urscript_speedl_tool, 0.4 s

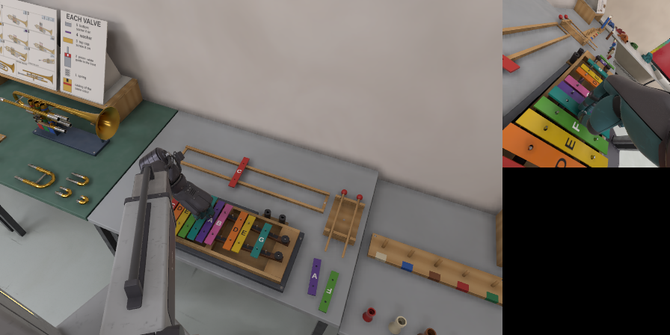R -145 925 599, 0 100 1, 93 0 -38, 4, tips 16 39 120, 23 54 121, 6 62 123, -8 29 64, -17 31 56. Base. Camera 1000, 0 76 65, 100 -1 0

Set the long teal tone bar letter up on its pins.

speedl(in_tool([-0.002, 0.000, 0.009, 0.00, 0.00, 0.00]), a=5)
rq_move(255)
set_thumb([0.000, 0.000, 0.000])
set_index([0.000, 0.000, 0.000])
set_middle([0.000, 0.000, 0.000])
set_ring([0.000, 0.000, 0.000])
set_little([0.000, 0.000, 0.000])
set_base([0.000, 0.000, 0.000])
